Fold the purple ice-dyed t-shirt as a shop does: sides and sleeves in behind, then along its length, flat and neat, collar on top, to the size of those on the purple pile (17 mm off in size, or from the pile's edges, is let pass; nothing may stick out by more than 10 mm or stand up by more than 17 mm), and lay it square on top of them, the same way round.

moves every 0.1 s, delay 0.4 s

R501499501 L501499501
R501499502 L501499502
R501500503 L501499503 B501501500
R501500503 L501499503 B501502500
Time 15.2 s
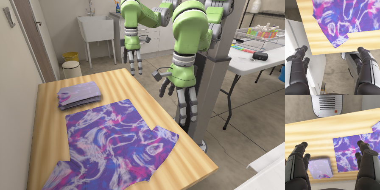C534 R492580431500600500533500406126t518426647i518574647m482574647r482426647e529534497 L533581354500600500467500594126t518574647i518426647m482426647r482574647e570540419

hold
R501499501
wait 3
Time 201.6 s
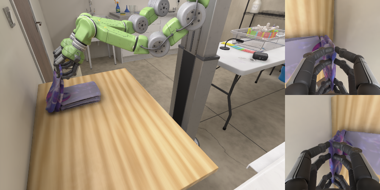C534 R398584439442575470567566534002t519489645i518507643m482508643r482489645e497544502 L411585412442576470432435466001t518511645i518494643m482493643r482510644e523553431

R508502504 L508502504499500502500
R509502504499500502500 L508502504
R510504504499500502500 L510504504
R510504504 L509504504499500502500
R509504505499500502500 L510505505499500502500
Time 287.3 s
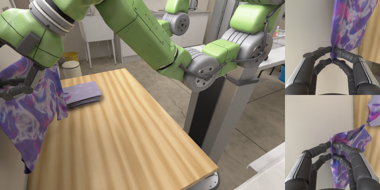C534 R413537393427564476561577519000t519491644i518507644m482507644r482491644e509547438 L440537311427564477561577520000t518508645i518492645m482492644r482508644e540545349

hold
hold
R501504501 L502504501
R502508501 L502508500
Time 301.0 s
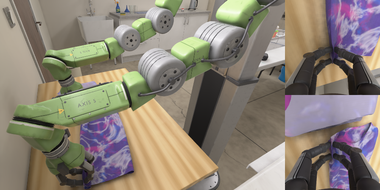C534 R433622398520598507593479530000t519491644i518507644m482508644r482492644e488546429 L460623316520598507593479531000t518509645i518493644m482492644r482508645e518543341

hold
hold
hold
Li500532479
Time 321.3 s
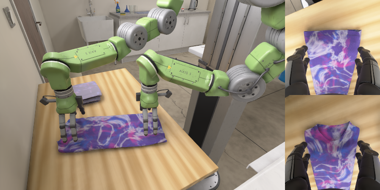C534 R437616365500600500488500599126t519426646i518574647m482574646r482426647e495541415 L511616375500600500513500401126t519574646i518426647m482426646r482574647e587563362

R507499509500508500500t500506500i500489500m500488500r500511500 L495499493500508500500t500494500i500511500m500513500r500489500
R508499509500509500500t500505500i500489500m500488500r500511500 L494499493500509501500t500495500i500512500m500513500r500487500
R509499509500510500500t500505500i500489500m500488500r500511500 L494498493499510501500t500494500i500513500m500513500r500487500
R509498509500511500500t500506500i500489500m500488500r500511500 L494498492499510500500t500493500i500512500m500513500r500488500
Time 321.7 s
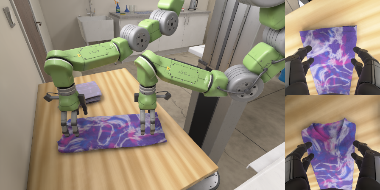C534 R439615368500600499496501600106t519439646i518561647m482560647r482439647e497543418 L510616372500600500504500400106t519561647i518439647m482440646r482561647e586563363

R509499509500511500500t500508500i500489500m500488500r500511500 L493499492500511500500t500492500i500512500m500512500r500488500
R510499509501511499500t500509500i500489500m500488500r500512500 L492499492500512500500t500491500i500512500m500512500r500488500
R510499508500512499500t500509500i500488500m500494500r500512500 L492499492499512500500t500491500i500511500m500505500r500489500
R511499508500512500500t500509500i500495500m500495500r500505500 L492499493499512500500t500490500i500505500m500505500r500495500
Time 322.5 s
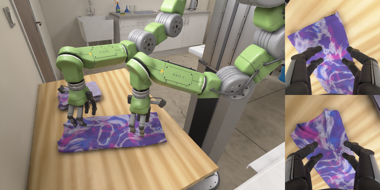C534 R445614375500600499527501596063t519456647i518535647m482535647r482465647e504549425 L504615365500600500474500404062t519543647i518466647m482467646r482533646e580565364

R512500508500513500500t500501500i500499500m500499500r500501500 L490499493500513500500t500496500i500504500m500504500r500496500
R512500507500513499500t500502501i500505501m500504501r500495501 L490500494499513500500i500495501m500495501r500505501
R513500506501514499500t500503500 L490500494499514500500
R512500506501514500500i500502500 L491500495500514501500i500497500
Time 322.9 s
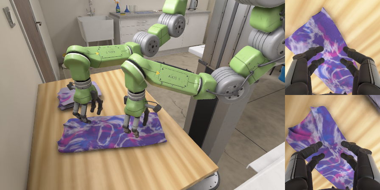C534 R450615378499600499545501590045t519467646i518528646m482528646r482473646e509552428 L500615361500600500455500410046t519534646i518472646m482473646r482527646e576566364

R512500506500514500500 L491500495500514500500
R513501506500514500500e505502504 L491500495500514500500e488506499
R513501506500514500500 L490499495500514500500
R512500505500514500500 L490500496500514501500
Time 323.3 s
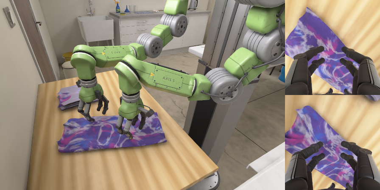C534 R455615381500600500561500579046t519468647i518531646m482530647r482470646e513555431 L495615358500600500439500421045t519531647i518470647m482470647r482530647e571567364

R512500504500514500500 L490500497499513501500
R512501504500513500500 L491501497499513500500
R512501504500512500500 L491501497500513500500
R512501503500512499500 L491500498500513500500
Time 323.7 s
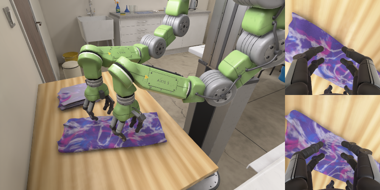C534 R460615383499600500576501565046t519469646i518531646m482531647r482469646e517556434 L491615356500600500424501435046t519531647i518469647m482469647r482530647e567568363

R511501502500512499500 L491500499500512500500
R511501502500512500500 L492501499500511501500
R511501502500512500500 L492501499500511501500
R510501501500511500500 L493501499500511500500
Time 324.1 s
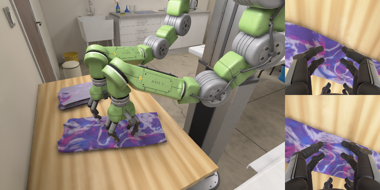C534 R464615385499600500587501550046t519469646i518531646m482531647r482469646e521558437 L487616355500600500413500450046t519531647i518469646m482469647r482531647e562569363

R510502501500510500500 L492500500500510500500
R509501500500509500500 L494501500500509500500
R508501500500508500500 L494501501499509501500
R508501500500508500500 L494501502499508501500
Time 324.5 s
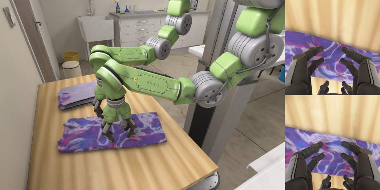C534 R468616385500600500594500534046t519469646i518531646m482531647r482469646e523560439 L483616354500600500406500466046t519531647i518469646m482469647r482531647e559569362

R508502499500507500500 L495501502500507500500
R507502498500506500500 L496501502500506500500
R505501498500505500500 L496501502500505500500
R503500499 L498500502500503500500
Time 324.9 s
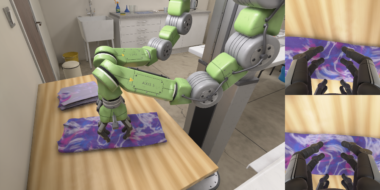C534 R472617385499600500598501522046t519469646i518531646m482531647r482469646e526561440 L480617354500600500402500479046t519531647i518469646m482469647r482531647e556569362

hold
R501499500499501500500
hold
R501500501500500500500
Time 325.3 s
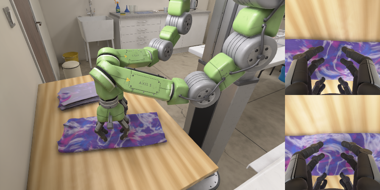C534 R474618384499600500599500513046t519469646i518531646m482531647r482469646e527562441 L478618355500600500401500487046t519531647i518469646m482469647r482531647e554569362

L501500501
R500501501 L501501501
R500502501 L501502501
R501503501 L501503500
R501504500 L501504500
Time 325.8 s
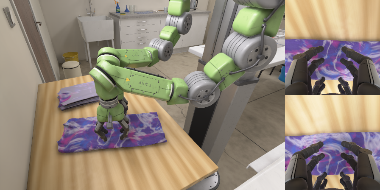C534 R474618384500600500599500512046t519469646i518531646m482531647r482469646e527562441 L478618355500600500401500487046t519531647i518469646m482469647r482531647e553569362

R501505500 L500505500
R501505500 L500505501
R501506501 L501505501
R501506501 L501506501
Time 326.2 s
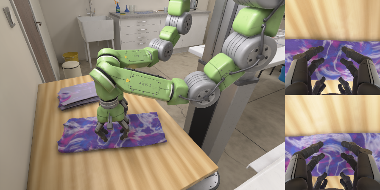C534 R474619384500600500599500513046t519469646i518531646m482531647r482469646e527563441 L478619355500600500401500487046t519531647i518469646m482469647r482531647e554570362

R501506501 L501506501
R501505501 L501505501
R501506501 L501505501
R501506501 L501505500
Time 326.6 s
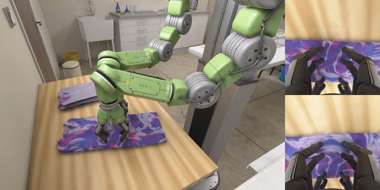C534 R474621384500600500599500513046t519469646i518531646m482531647r482469646e527563441 L478621355500600500401500487046t519531647i518469646m482469647r482531647e554570362

R501505500 L501505500
R501504500 L501504500
R501503501 L501504501
R501503501 L501503501
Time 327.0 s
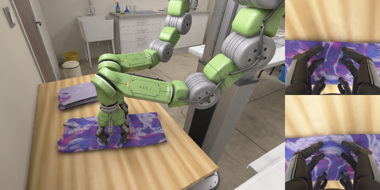C534 R474624385500600500599500513046t519469646i518531646m482531647r482469646e527564441 L478624355500600500401500487046t519531647i518469646m482469647r482531647e554571362

L501502501
hold
hold
Rt500502500i500498500m500499500r500502500 Lt500498500i500502500m500502500r500498500
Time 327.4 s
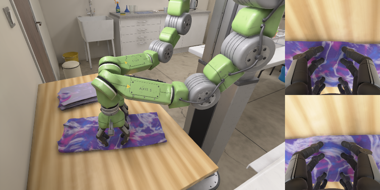C534 R474626385500600500599500513046t519469646i518531646m482531647r482469646e527565441 L478626355500600500401500487046t519531647i518469646m482469647r482531647e554571362

Rt500507499i500490498m500490498r500510498 Lt500494499i500508499m500509499r500491499
Rt500514496i500479494m500479494r500521494 Lt500488497i500517496m500517496r500483496
Rt500519494i500473491m500472491r500527491 Lt500485496i500522494m500522494r500478494
Rt500512497i500483495m500483495r500517495 Lt500490498i500514497m500513496r500487496
Rt500504500i500496500m500495500r500505500 Lt500496500i500504500m500504500r500496500
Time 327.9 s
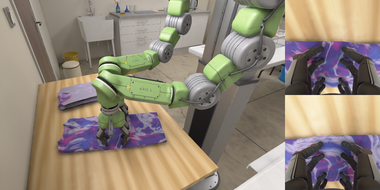C534 R474626385500600500599500513045t519470646i518530646m482530646r482469646e527565441 L478626355500600500401500487045t519530647i518470646m482470647r482530647e554571362

Rt500499502i500502503m500501502r500499502 Lt500500502i500498502m500498502r500502502
Rt500495502i500508504m500507503r500494503 Lt500505502i500493503m500493503r500507503
Rt500490503i500514505m500513504r500487504 Lt500509502i500488503m500488503r500512503
Rt500489503i500516504m500515504r500485504 Lt500510502i500487503m500487503r500513503
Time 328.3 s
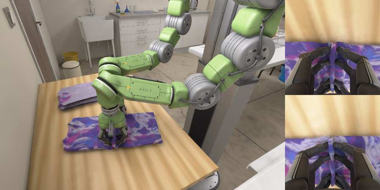C534 R474626385500600500599500513008t519485643i518509641m482510642r482489641e527565441 L478626355500600500401500487013t519517644i518488643m482488642r482512642e554571362

Rt500490502i500513502 Lt500508502i500489502
Rt500493501i500510501m500509501r500492501 Lt500506501i500491501m500494501r500506501
Rt500495501i500508501m500507501r500494501 Lm500496500r500504500
Rm500506501r500495501 Lt500504500m500496500
Rt500502500i500497500m500497500r500503500 Lt500498499i500503499m500504499r500496499
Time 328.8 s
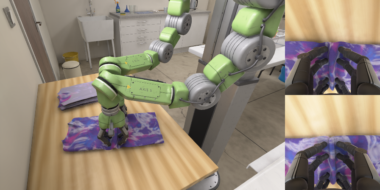C534 R474626385500600500599501513027t519477646i518520646m482520646r482479645e527565441 L478626355500600500401500487029t519523646i518479646m482478646r482522646e555571362

Rt500513496i500483495m500482495r500517495 Lt500490498i500514497m500514497r500486497
Rt500522492i500470489m500470488r500530488 Lt500481495i500525492m500526492r500474492
Rt500523491i500469487m500468486r500531486 Lt500476491i500533486m500532485r500468485
Rt500515495i500480492m500480492r500520492 Lt500482493i500524490m500524489r500476489
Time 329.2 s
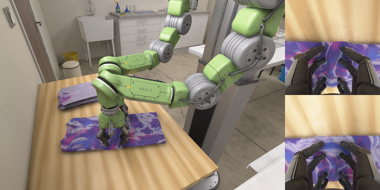C534 R474626385500600500599501513041t519471647i518528646m482527646r482473646e527565441 L478626355500600500401500487041t519528647i518472646m482473646r482527647e554571362

Rt500505500i500493499m500490498r500510498 Lt500492498i500509498m500512496r500488496
Rt500504501i500495500m500492499r500508499 Lt500494499i500506500m500509498r500491498
Rt500499502i500501502m500500501r500501501 Lt500500501i500498502m500501501r500499501
Rt500492504i500512505m500512504r500489504 Lt500505502i500492504m500494503r500507503
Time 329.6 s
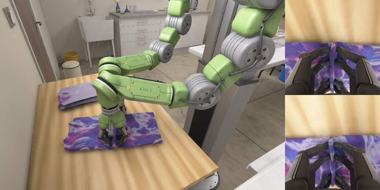C534 R474626385500600500599500513005t519487642i518508640m482509641r482490641e527565441 L478626355500600500401500487005t519512642i518492640m482491642r482509642e554571362

Rt500491503i500514505m500513504r500488504 Lt500507503i500489505m500491504r500510504
R500501500t500496502i500508503m500508503r500493503 Lt500504502r500508503
Ri500502501m500502501r500498501 Lt500503502i500497502m500498502r500502502
R501502501t500507498i500491497m500491497r500509497 L501501500t500497499i500505498m500506498r500494498
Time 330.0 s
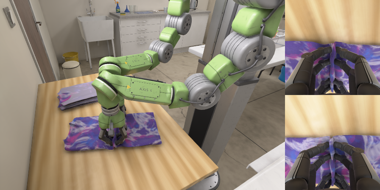C534 R474626385500600500599500513006t519487644i518509643m482510643r482490643e527565441 L478626355500600500401500487004t519512644i518492642m482490643r482509643e555571362

Rt500512496i500482494m500482494r500517494 Lt500493498i500511496m500512496r500488496
Rt500519491i500473487m500473487r500527487 Lt500487495i500519492m500519492r500481492
Rt500520490i500472485m500472485r500527485 Lt500486494i500520491m500520491r500480491
Rr500526486 Lt500486493i500520490m500521489r500479489
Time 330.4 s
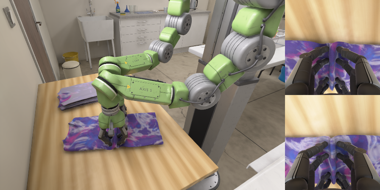C534 R474626384499600500599501513021t519481647i518518646m482519646r482482646e527565441 L478626355500600500401500487018t519517646i518483646m482483647r482517646e554571362

Rt500520490i500472484m500472484r500528484 Lt500485493i500521489m500523488r500477488
Rt500521489i500470482m500471483r500530483 Lt500482491i500525486m500526485r500473485
Rt500522489i500469481m500470482r500531482 Lt500479488i500529482m500531481r500469481
Rt500522488m500469481r500531481 Lt499478488i500530481m500531480r500468480
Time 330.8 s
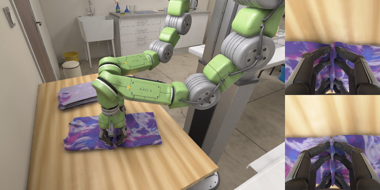C534 R474626385500600500599500513004t518489644i518509644m482509643r482491643e527565441 L478626355500600500401500487003t519511644i518492643m482491644r482509644e555571362

Lm500532480
Ri500468480
Lt500478488
hold
R501499501 L500499501
L500498501
hold
L501499500
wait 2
R501499500
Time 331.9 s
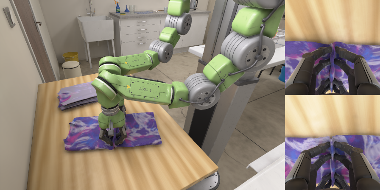C534 R474626385500600500599500513003t518490644i518509644m482509644r482491644e527565441 L478626355500600500401500487002t519511644i518493643m482492644r482509644e554571362

R501495500e499493499 L501495501e500495500
R500487500e499485499 L501486501e500488500
R500478501e499481500 L500478500e499482500
R501475501e499481500 L501476500e499480500
R501477501e499480499 L501477500e499480500
R501481500e499480499 L501481501e500481500
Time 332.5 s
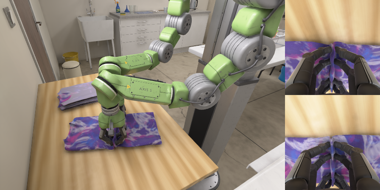C534 R474625385500600500599500513003t518490644i518509644m482509644r482491644e527564441 L478625355500600500401500487002t519511644i518493643m482492644r482509644e555571362

R501488500e499483499 L500488501e500483500
hold
L501499500
hold
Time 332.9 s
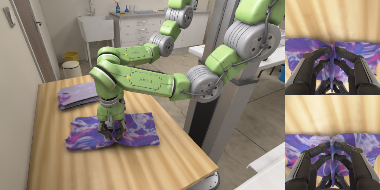C534 R474616385500600500599500513003t518490644i518509644m482509644r482491644e527556441 L478616355500600500401500487002t519511644i518493643m482492644r482509644e554563362

hold
hold
hold
R501496501 L501497501
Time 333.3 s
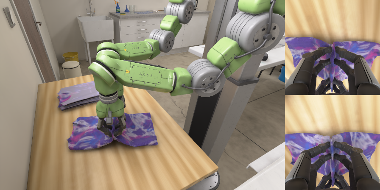C534 R474613385500600500599500513003t518490644i518509644m482509644r482491644e527552441 L478613355500600500401500487002t519511644i518493643m482492644r482509644e554559362

R501494501 L501494501
R500492501 L501492500
R500491501 L501492500
R501490500 L500491500500500501500
R501490500 L500490501
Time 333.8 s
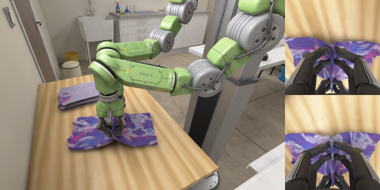C534 R474612385500600500599500513003t518490644i518509644m482509644r482491644e527552441 L478613355500600500401500487002t519511644i518493643m482492644r482509644e555559362

R501489500500500501500 L501489501
R501489501 L501488501500500501500
R501488501500500502500 L501488500
R501488501 L502488500500500502500
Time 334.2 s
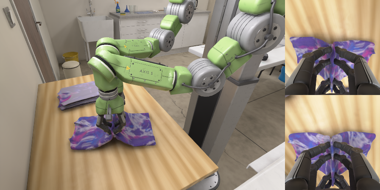C534 R474609385500600500599500513003t518490644i518509644m482509644r482491644e527551441 L478609355499600500401499487002t519511644i518493643m482492644r482509644e554558362

R501488500500500502500 L501487500499500503500
R501487500500500503500 L501487501499500503500
R502486500500500503500 L501486501500500503500
R502486501499500503500 L502486500500500503500
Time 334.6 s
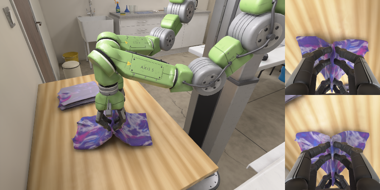C534 R474604385498600500599502513003t518489644i518509644m482509644r482491644e528550441 L478605355498600500401498487002t519511644i518493643m482492644r482509644e555557362

R501486500499500504500 L501485500500500504500
R501486501500500505500 L501486501499500504500
R501485501500500505500 L501485501499500505500
R501485501499500505500 L501485500499500505500
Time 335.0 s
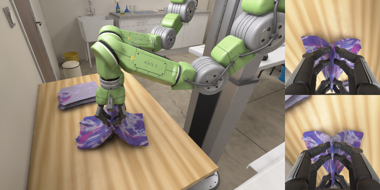C534 R474599384494600499599506513003t518489644i518509644m482509644r482491644e529549442 L478599355494600499401494487002t519511644i518493643m482492644r482509644e556557363

R501485500499500505500 L501485500500500505500
R501485500500500506500 L501486501500500505500
R500485500500500506500 L501486501499500506500
R500486501499500506500 L500485501499500507500
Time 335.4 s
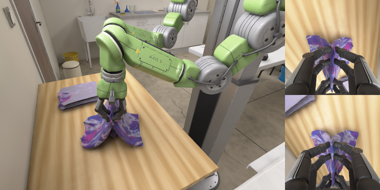C534 R474593385487599498598513513003t518489644i518509644m482509643r482491644e531548443 L478593355487599498402487487002t519511644i518493643m482492644r482509644e559556363

R500486501499500507500 L500485501499501507500
R500485501499500507500r500532480 L500485500499501507500
R500485501499500507500 L500486501499500507500
R500486501499500507500 L500486501499500507500r500467479
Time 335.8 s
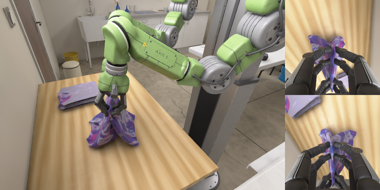C534 R474587384479598497597521513003t518489644i518508644m482509643r482491644e532547445 L478587355479598497403479487002t519511644i518493643m482492644r482509644e561556363

R500486501499500507500m500469481 L499486501499500507500
R499486501500500507500t500523487 L499486500499500507500
R499487501500500507500 L499487501499500507500
R499488501499500507500 L499487501499500507500
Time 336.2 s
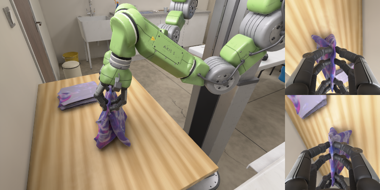C534 R473581385470595496594530512003t518489644i518508644m482509643r482491644e534547446 L477582355470595496406469488002t519511645i518493643m482492644r482509644e564557363

R499488501499500507500 L499488501500499507500
R499488501499500507500 L499488501500499506500
R498489501499500506500 L499489501499500506500i500529482
R498490501499500506500 L499489501499500506500
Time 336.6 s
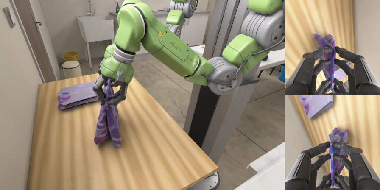C534 R472576385461592495591540512003t518489644i518508644m482509643r482490644e536547448 L476576355460592495409460489002t519511645i518494643m482492644r482510644e567557364

R499490501500500506500 L499490501499500506500
R499490501500499505500 L499490501499499505500
R498491501499499505500 L499491501499499505500t500477487
R498492501499500505500 L499491501499500505500
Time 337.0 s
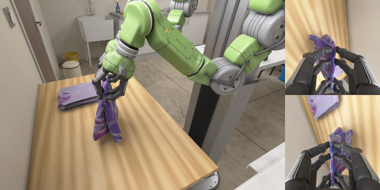C534 R471571385453588493587548511003t518489645i518508644m482508643r482490644e537547449 L475571355452588494413452488002t519511645i518494643m482492644r482510644e569558364

R499492501500500504500 L499492501500500504500
R499493501500499504500 L499493501500500504500
R500496500
hold
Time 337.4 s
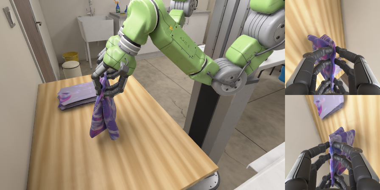C534 R470568385446584492583554512003t518489645i518508644m482508643r482490645e538547450 L474568355446584492417446488002t519512645i518494643m482492644r482510644e571558364

hold
R501499501
hold
hold
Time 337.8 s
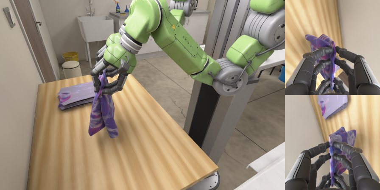C534 R469565385443582492581558512003t518489645i518508644m482508643r482490645e539547451 L473566356443582492419442489002t519512645i518494643m482492644r482510644e572559364

hold
hold
hold
hold
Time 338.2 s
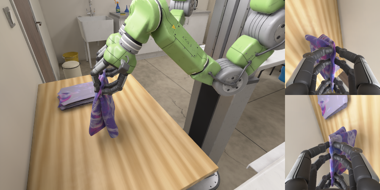C534 R469565385443582492581558512003t518489645i518508644m482508643r482490645e539547451 L473566356443582492419442488002t519512645i518494643m482492644r482510644e572559364

hold
hold
hold
hold
R498499500500500498500 L499499500500499498500
